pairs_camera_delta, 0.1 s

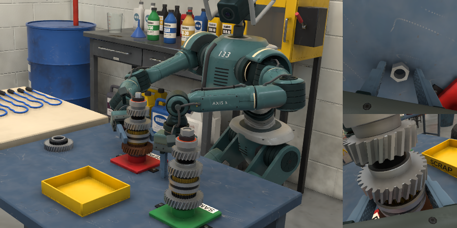R -96 69 1402, 33 52 -79, -94 7 -34, 72. L 6 170 1334, -5 95 30, -93 -15 34, 48. Base. Camera 1362, 4 -96 -29

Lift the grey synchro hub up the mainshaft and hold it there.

R: position x=+0 y=-6 z=-2 grip=-10 | L: rotation rx=-0.1 ry=+0.0 rz=+0.0 grip=+28
